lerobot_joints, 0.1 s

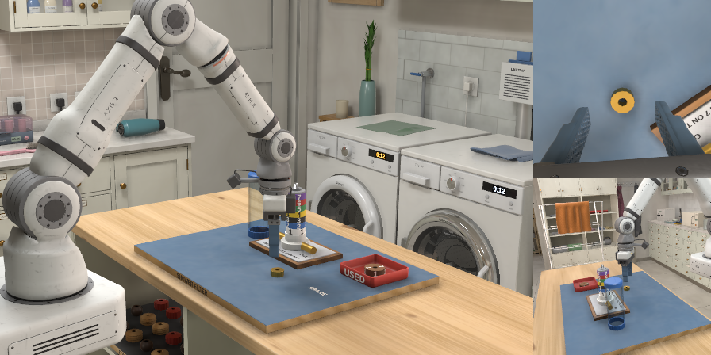R joints 8 33 109 0 38 35, 560 -74 88, 0 0 -100, 68 73 0, 62. Torso joints 575. Camera -637 -1317 683, 66 70 -25, 73 -69 1
{"j1.pos": 8.4, "j2.pos": 33.0, "j3.pos": 109.2, "j4.pos": 0.0, "j5.pos": 38.0, "j6.pos": 34.6, "grip.pos": 56, "t1.pos": 575.4}

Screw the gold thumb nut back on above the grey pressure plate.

{"j1.pos": 8.5, "j2.pos": 33.6, "j3.pos": 109.0, "j4.pos": 0.1, "j5.pos": 37.8, "j6.pos": 34.8, "grip.pos": 56, "t1.pos": 575.4}
